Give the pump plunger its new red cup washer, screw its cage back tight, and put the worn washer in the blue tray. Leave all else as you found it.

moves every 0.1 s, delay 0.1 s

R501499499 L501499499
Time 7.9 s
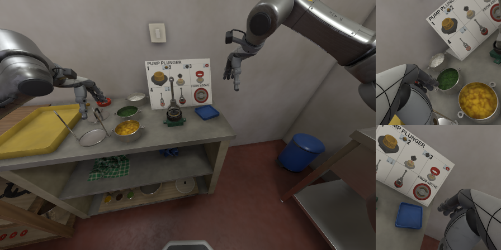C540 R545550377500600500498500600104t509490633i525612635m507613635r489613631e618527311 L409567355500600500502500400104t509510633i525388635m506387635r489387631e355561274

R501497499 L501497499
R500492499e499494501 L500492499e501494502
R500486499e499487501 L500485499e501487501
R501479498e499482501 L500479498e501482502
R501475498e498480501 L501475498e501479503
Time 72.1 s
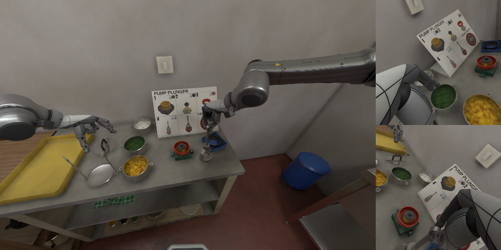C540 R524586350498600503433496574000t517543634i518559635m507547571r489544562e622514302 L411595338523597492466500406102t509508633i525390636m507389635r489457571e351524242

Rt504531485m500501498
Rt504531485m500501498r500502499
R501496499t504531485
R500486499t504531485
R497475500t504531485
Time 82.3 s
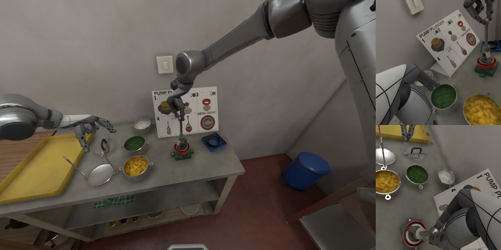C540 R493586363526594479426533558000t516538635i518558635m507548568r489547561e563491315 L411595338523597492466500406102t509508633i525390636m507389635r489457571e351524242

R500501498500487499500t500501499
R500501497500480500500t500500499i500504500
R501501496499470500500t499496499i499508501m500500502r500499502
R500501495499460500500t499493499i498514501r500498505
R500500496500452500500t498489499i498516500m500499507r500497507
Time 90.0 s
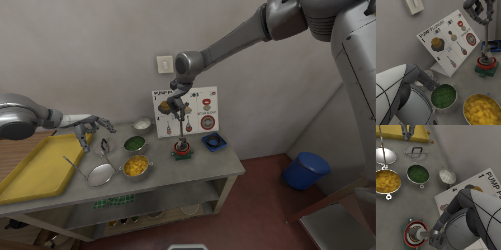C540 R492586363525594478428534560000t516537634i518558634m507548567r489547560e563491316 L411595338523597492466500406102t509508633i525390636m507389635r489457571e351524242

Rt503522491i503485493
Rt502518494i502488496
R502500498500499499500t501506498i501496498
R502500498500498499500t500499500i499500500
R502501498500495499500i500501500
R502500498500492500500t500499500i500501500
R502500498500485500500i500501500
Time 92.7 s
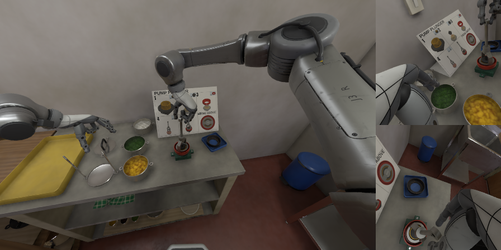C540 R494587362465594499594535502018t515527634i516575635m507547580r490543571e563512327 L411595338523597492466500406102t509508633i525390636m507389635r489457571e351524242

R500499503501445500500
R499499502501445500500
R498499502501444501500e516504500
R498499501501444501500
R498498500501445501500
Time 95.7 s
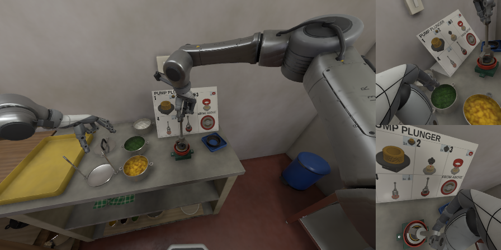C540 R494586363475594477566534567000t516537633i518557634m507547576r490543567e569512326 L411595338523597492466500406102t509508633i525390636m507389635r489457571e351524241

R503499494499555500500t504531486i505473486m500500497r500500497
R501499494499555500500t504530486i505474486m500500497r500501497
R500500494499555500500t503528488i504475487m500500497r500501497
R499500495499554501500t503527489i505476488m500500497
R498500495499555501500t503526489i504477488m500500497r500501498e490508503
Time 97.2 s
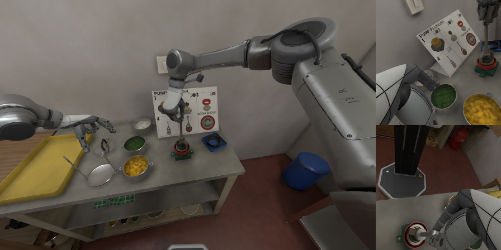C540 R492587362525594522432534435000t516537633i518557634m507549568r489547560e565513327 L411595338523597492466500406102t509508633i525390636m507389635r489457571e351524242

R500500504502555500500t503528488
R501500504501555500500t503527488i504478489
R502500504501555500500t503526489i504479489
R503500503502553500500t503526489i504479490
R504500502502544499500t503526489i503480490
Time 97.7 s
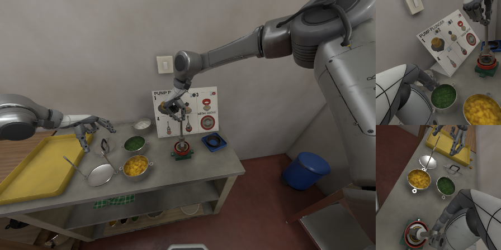C540 R492587363532594489410534527000t516536633i519557634m507549568r489547560e567501321 L411595338523597492466500406102t509508633i525390636m507389635r489457571e351524242

R504499501501534499500t503528488e485477487
R504500500501523499500t504527489e486483490
R503500499501514499500t503527489e488489493
R503500499500507499500t503527489
Rt503527489
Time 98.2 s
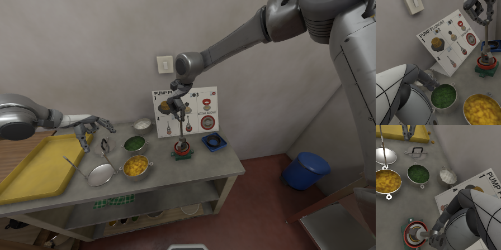C540 R492587363525594478428534560000t516537633i519557634m507549568r489547560e563492316 L411595338523597492466500406102t509508633i525390636m507389635r489457571e351524242

Rt504527489
Rt504526489
Rt503520493i502484493
R502500498500500499500t501507498i501495498
Rt500500499i501500500
Rt500500499i501501500
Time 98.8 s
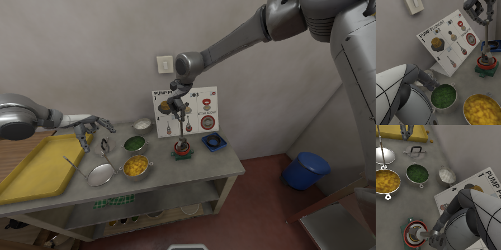C540 R492587363526594478428534561001t516536634i518558634m507549568r489547560e562491316 L411595338523597492466500406102t509508633i525390636m507389635r489457571e351524242

R502500499499498500500t500499500i500501500
R502501499497492502500i500501500
R501502499495485504500t500498500i500503500
R501505500494473503500t499494500i498510500m500499503r500498503
R501507500494461502500t499491500i498517500m500500505r501497507
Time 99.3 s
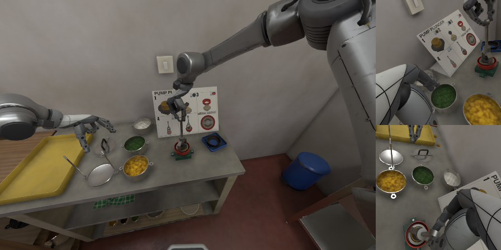C540 R492587363527594478418534545005t516533633i519561634m507549568r489547560e567500321 L411595338523597492466500406102t509508633i525390636m507389635r489457571e351524242

R499508500493454502500t498490500i497519500m500499508r501497507
R497508500492451501500t499492501i499512501r500499506
R495508499492449499500t499496501i499504501m500500506r500500504
R494508498492449497500m500500504r500500503
R495508495493449495500i500499500m500500503
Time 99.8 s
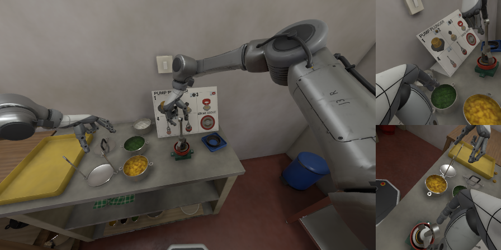C540 R491592364539592496416534459026t514521634i516581635m507547578r489544570e555521330 L411595338523597492466500406102t509508633i525390636m507389635r489457571e351524241

R496508493494449493500e447518499
R497507491496450492500e451509495
R499507489497450491500e460501491
R502508489499449491500
R504508490500449493500
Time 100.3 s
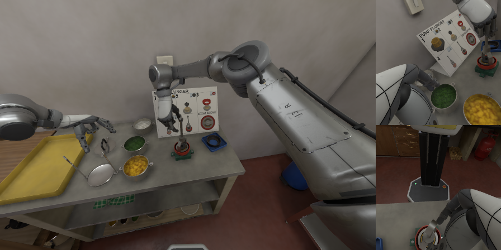C540 R490597362539588528492534406026t514521634i516580635m507547580r489544571e535523327 L411595338523597492466500406102t509508633i525390636m507389635r489457571e352524241

R506508491501449494500
R508507492501449495500
R509507493501449496500
R510507495500449497500
R510507497499449498500
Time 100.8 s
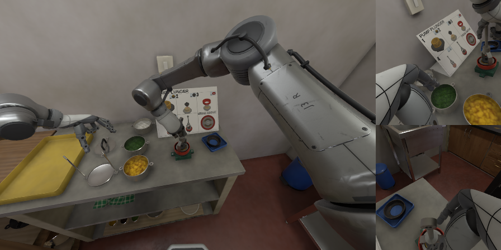C540 R492602360505585553576532443026t514521634i516580635m507547580r489544571e539511324 L411595338523597492466500406102t509508633i525390636m507389635r489457571e352524242

R510507499499449498500e525482497
R510508500500449498500e528484497
R510508502500449498500e533489499
R509508504501449497500e537494500
R508509505502449497500e541499501
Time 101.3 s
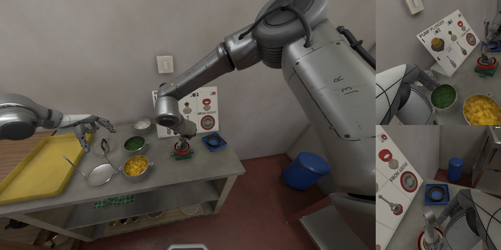C540 R495607360462586534591527532026t514521634i516580635m507547580r489544571e556503323 L411595338523597492466500406102t509508633i525390636m507389635r489457571e352524242

R507509506502450498500e542503501
R505509507503450498500e540506500
R502510507504449499500e536509500
R500510507504451500500e526510501
R500508506504463500500e513507501
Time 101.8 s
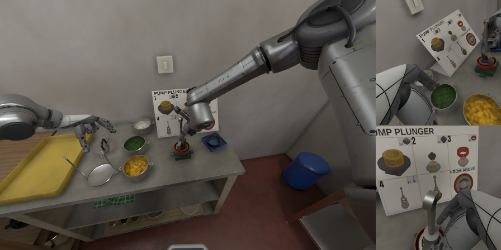C540 R495614362452588493524521595026t514521634i516580635m507547580r489544571e574506323 L411595338523597492466500406102t509508633i525390636m507389635r489457571e351524242

R499505504503474501500e502504501
R498504502502479502500e502507503
R497504502503480502500e519524507
R497505502503480502500e543552510
R497510502504476503500e559583509
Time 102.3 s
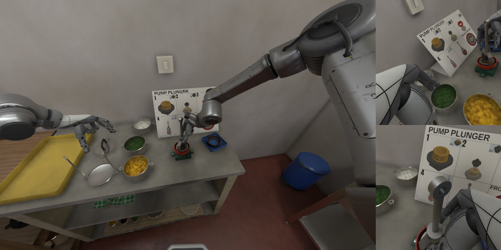C540 R494617363461589476476515596026t514521634i516580635m507547580r489544571e584516325 L411595338523597492466500406102t509508633i525390636m507389635r489457571e352524242

R498513501505472505500e557603503
R501516501507479506500e538583497
R503518500508491507500
R500513497505499505500
R500505497502501503500
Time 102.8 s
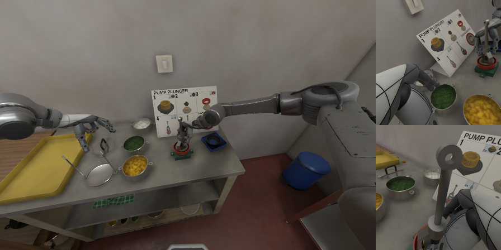C540 R493625363464589474444501583026t514521634i516580635m507547580r489544571e600547325 L411595338523597492466500406102t509508633i525390636m507389635r489457571e351524241

R500500499
hold
Rm500500501
R501500498500503500500e492487503
R500500498500508500500m499500502e478464507
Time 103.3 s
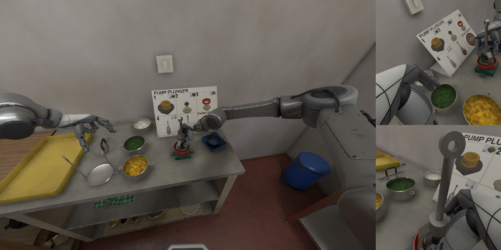C540 R493626363462589475445500583026t514521634i516580635m507547579r489544571e599545325 L411595338523597492466500406102t509508633i525390636m507389635r489457571e351524241

R501501496500511500500e470453507
R501501496499511499500e477467504
R501501496499512499500e496498501
R501501496500517499500m500499502e513524499
R501501497500524499500e513537500
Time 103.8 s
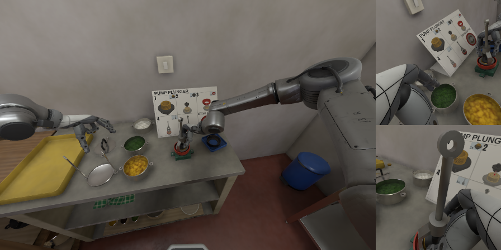C540 R494626363458589483464501593026t514521634i516580635m506547579r489544571e595536327 L411595338523597492466500406102t509508633i525390636m507389635r489457571e352524242

R501500498501528500500
R500500497501529500500
R499500496501529500500m501500501e482516508
R499500496501527499500e473504510
R499500497500526499500
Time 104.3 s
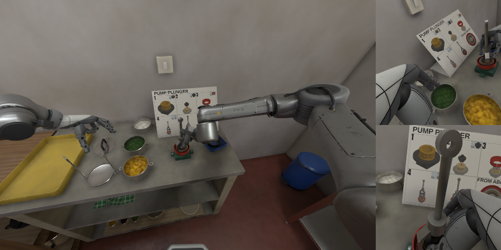C540 R494627363454589506514501599026t514521634i516580635m507546581r489544571e591547329 L411595338523597492466500406102t509508633i525390636m507389635r489457571e351525242

R499500497500526499500m500501500
R500499497501524499500
R500499497501520499500
R500499498500518500500i500499500m500500499
R501499498500518500500
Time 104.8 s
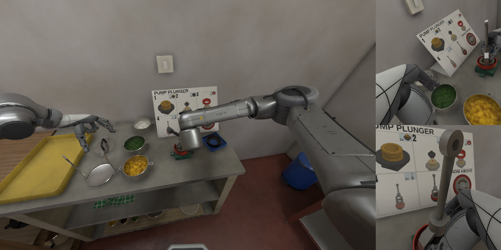C540 R493626362461589524554500584026t514521634i516581635m507547581r489544571e578551332 L411595338523597492466500406102t509508633i525390636m507389635r489457571e351524241

R500499497500518499500
R500500498500518499500t500501499
R500500498500517500500
R500499497500517500500i499498500e477502502
R500499497500518500500t500501500e474496502
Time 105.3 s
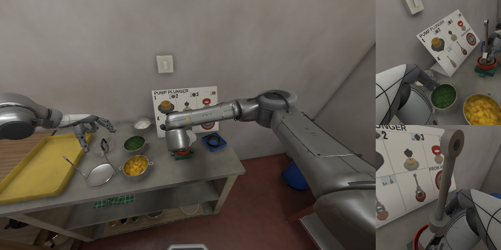C540 R494626362471589535578501563027t514520634i517581636m507547580r489544571e567554334 L411595338523597492466500406102t509508633i525390636m507389635r489457571e351524241

R499499498500518499500t500505500i499495499m500500499e471495501
R499499498500518499500t501510499i500490498m500500497r500500497e473493501
R499499498500518500500t501512498i500488497m500500496e474493500
R500499498500519500500t501513498i500488498r500500497e474494499
R500499498501519500500t501514498i499487498m500500497r500500497e474493499
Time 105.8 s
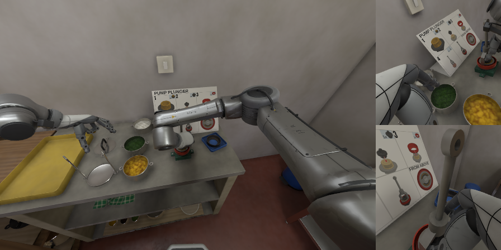C540 R493627362484590541593500536027t514520634i519579635m507547577r489544568e554550334 L411595338523597492466500406102t509508633i525390636m507389635r489457571e351524241

R499499498501516500500t501517497i498485497m500500497r500500497
R500499499501512500500t502518497i498484496m500500497r500500497e484499498
R501499499500500500500t501517497m500500497r500501497e499501500
Rt501517497m500500497r500501497
Rt501516497m500500497r500501497
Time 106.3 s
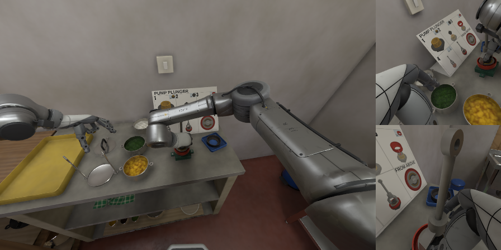C540 R494627362488590542596501527025t514522634i520578635m507547572r489544563e551549334 L411595338523597492466500406102t509508633i525390636m507389635r489457571e352524241

Rt501516497i498486497m500500497r500501498
R500499498501503500500t501516497m500501498
Rt501516497i499486497m500501498r500501499
R501498499501498500500t500511498i499490498m500500501r500500501e497495500
R501498499501490500500t499500500i498502500m500499506r500499505e500484500
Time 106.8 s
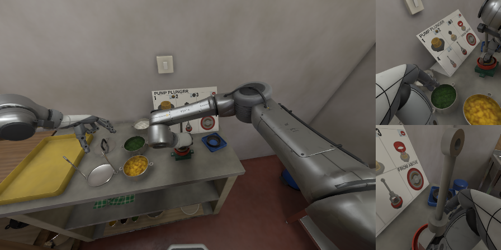C540 R493627362487590543596501528025t514522634i520578635m507548568r489546561e551548333 L411595338523597492466500406102t509508633i525390636m507389635r489457571e351524241

R502497500501483500500t498488501i498513501r500498509 Le500501503
R502495500501477500500t497483500i497516500m500500507r500498509e517481500
R505482498499481504500t498487500m499500507
R507462496495489510500
R509452495492495512500i500501500
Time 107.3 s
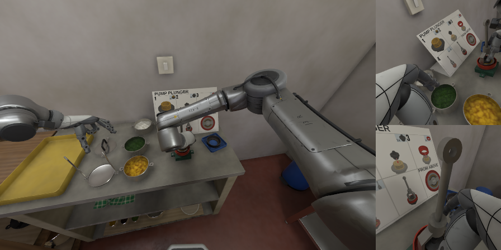C540 R494622361471589535582505557045t512509634i516594635m507547579r489543571e565536333 L411596338523597492466500406102t509508633i525390636m507389635r489457571e352524242

R507446496491499512500
R503446500484498505500
R500448505475495496500
R496449509472492491500
R493449511472491490500
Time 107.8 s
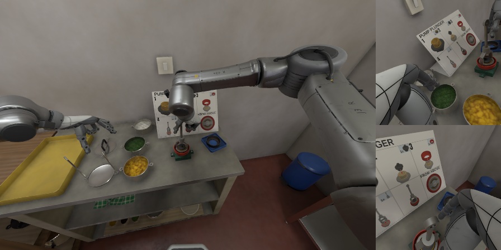C540 R495594361464593505578527556046t512508634i516594635m506547580r489543571e575522329 L411596338523597492466500406102t509508633i525390636m507389635r489457571e351524242

R507454505480493493500
R528462494
R544469488498499500500
R549474487
R540478490
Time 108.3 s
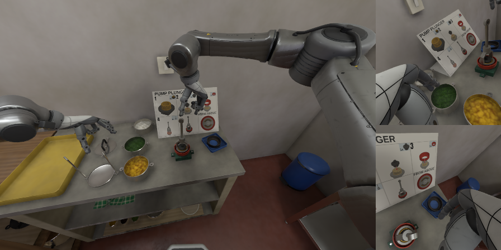C540 R508574359472594481576534555046t512508634i516594635m506547580r489543571e586514324 L411596338523597492466500406102t509508633i525390636m507389635r489457571e351524242

R526481493
R512487496
R504494498
hold
hold
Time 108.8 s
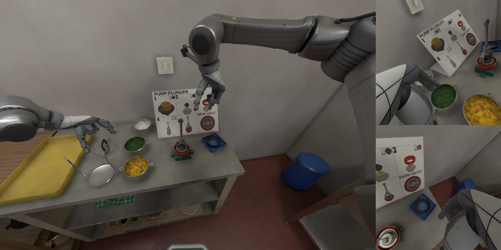C540 R517567357472594481576534555046t512508634i516594635m506547580r489543571e592511320 L411596338523597492466500406102t509508633i525390636m507389635r489457571e351524242

hold
hold
hold
hold
hold
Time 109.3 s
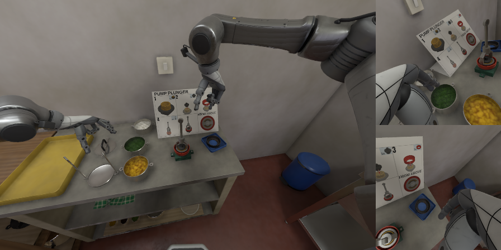C540 R517567357472594480576534555046t512508634i516594635m506547580r489543571e592511320 L411596338523597492466500406102t509508633i525390636m507389635r489457571e351524242

hold
hold
hold
hold
hold
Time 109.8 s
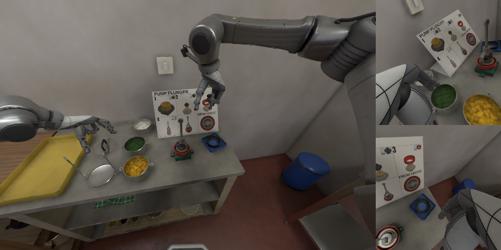C540 R517567357472594480576534555046t512508634i516594635m506547580r489543571e592511320 L411596338523597492466500406102t509508633i525390636m507389635r489457571e351524242

done
